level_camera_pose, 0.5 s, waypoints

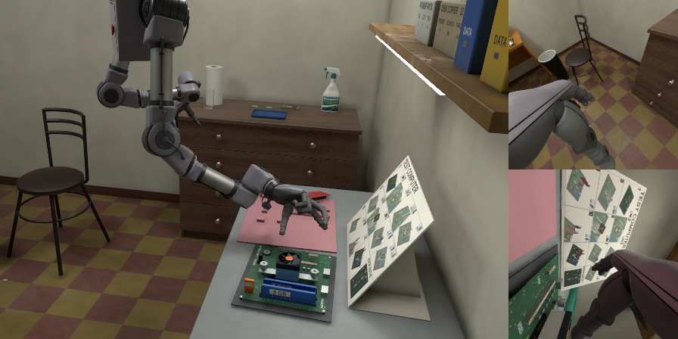R 161 603 1070, 12 41 -90, 97 -23 3, 96, tips 15 -12 123, 26 104 125, 5 106 125, -11 40 66, -27 38 59. L -272 574 1892, 35 92 16, 88 -27 -38, 96, tips 15 12 123, 26 -105 124, 5 -106 125, -16 -106 122, -40 -102 103. Base. Camera 713, 2 38 93, 100 -4 0
R540651517512541410597477503096t500500500i500500500m500500500r500500500l500500500 L432644723535592516588473462096t500500500i500500500m500500500r500500500l500500500 B500500500

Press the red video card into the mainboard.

R540651518512541410597477503096i500501500m500499500 B501494513
